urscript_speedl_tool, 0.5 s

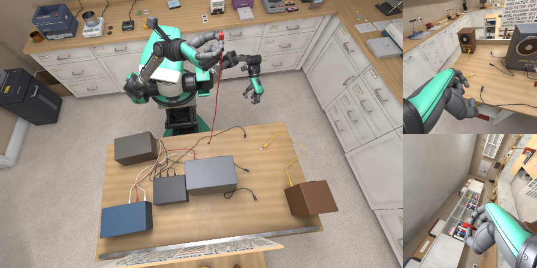R 45 327 427, 92 -37 11, 12 0 -99, 0, tips 18 35 106, 18 57 108, 6 45 62, -10 44 55, -22 42 50. L 231 885 623, -36 88 -30, -64 0 76, 17, tips 17 -24 107, 17 -69 108, 6 -43 74, -10 -40 66, -22 -39 60. Base. Camera 1110, -5 90 43, 100 5 0

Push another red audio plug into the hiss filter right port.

speedl(in_tool([0.000, 0.000, 0.000, 0.00, 0.00, 0.00]), a=5) # right
rq_move(255) # right
set_thumb([0.000, 0.000, 0.000]) # right
set_index([0.000, 0.000, 0.000]) # right
set_middle([0.000, 0.000, 0.000]) # right
set_ring([0.000, 0.000, 0.000]) # right
set_little([0.000, 0.000, 0.000]) # right
speedl(in_tool([0.000, 0.000, 0.000, 0.00, 0.00, 0.00]), a=5) # left
rq_move(210) # left
set_thumb([0.000, 0.000, 0.000]) # left
set_index([0.000, 0.000, 0.000]) # left
set_middle([0.000, 0.000, 0.000]) # left
set_ring([0.000, 0.000, 0.000]) # left
set_little([0.000, 0.000, 0.000]) # left
set_base([0.000, 0.000, 0.000])
